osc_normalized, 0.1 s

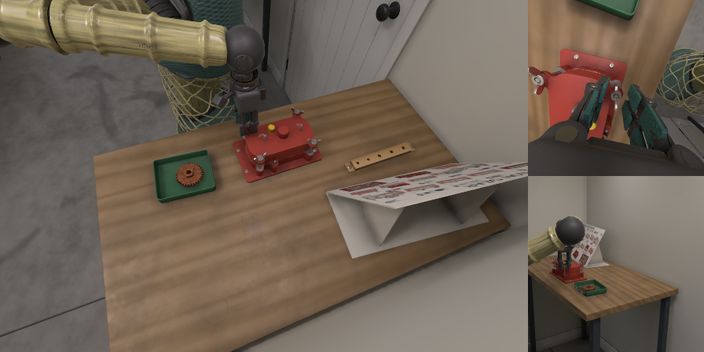R 604 -324 103, 0 0 -100, -86 51 0, 34. Base. Camera 941 -649 672, -29 36 -88, 74 67 4

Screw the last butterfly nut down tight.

[0.001, -0.003, 0.041, 0.000, 0.000, 0.000, 0.40, 0.000, 0.000, 0.000]
